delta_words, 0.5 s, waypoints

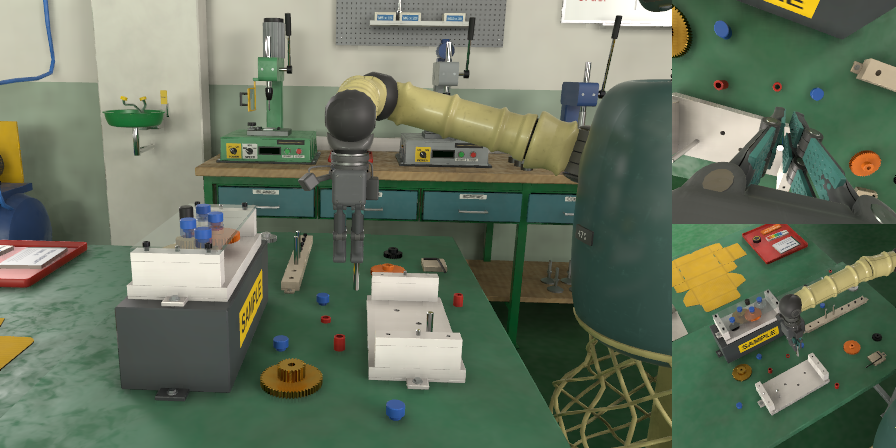R 26 298 983, 0 100 1, 4 -1 100, 9. Base. Camera 1271, 0 25 97, 100 -2 0

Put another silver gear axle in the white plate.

R right 59 down 9 near 96 tipaway 0 close 9 B500500500
